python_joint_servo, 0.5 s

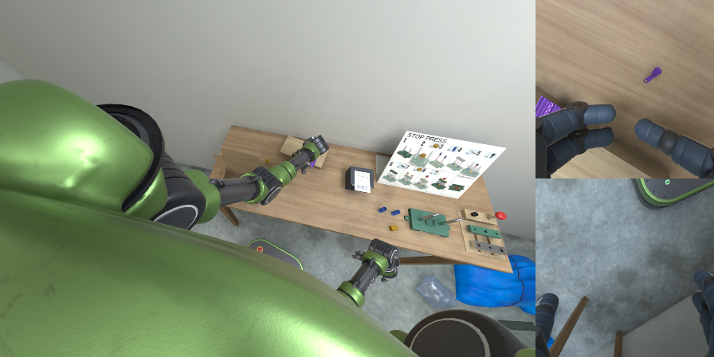R joints 22 -15 95 -42 -80 -86, 308 -393 -15, 0 -2 -100, 31 95 -2, 126, tips 0 -75 146, 12 74 147, -12 74 146. L joints -17 30 51 -26 -105 -36, 601 119 48, 15 0 -99, -57 81 -9, 17, tips 0 17 129, 12 -16 130, -12 -16 131. Torso joints 735. Base. Camera 88 29 919, 38 21 -90, 48 -88 0
right.servo_j([0.385, -0.265, 1.658, -0.727, -1.390, -1.500])
right.gripper.move(0.126)
right.move_thumb(0.000, -0.075, 0.146)
right.move_index(0.012, 0.074, 0.147)
right.move_middle(-0.012, 0.074, 0.146)
left.servo_j([-0.294, 0.518, 0.885, -0.458, -1.827, -0.633])
left.gripper.move(0.017)
left.move_thumb(0.000, 0.017, 0.129)
left.move_index(0.012, -0.016, 0.130)
left.move_middle(-0.012, -0.016, 0.131)
torso.move(0.735)
base.move(0.000, 0.000, 0.000)

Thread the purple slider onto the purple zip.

right.move_middle(-0.012, 0.074, 0.147)
left.servo_j([-0.287, 0.582, 0.700, -0.417, -1.841, -0.652])
left.move_index(0.012, -0.017, 0.130)
left.move_middle(-0.012, -0.016, 0.130)
